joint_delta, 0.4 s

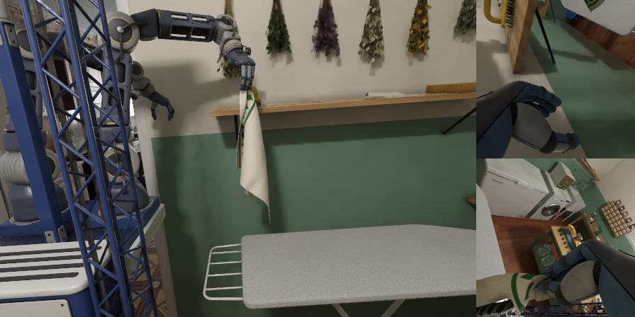R joints 64 4 0 89 -37 85 88, 280 -546 1494, 0 -1 -100, -87 -49 0, 0, tips 12 27 103, 18 36 103, 4 35 104, -11 39 102. L joints -20 5 21 105 5 34 -51, 574 -179 1400, 36 17 -92, -20 97 11, 46, tips 12 -10 105, 18 -69 105, 3 -69 105, -10 -69 102. Torso joints 763. Camera -562 -507 1470, 97 1 -24, -1 -100 -7

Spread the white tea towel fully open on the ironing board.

R473543502465506589628500t506534481i496480488m501492495r500500500 L512582547501523459319500t500500500i500500500m500500500r500500500
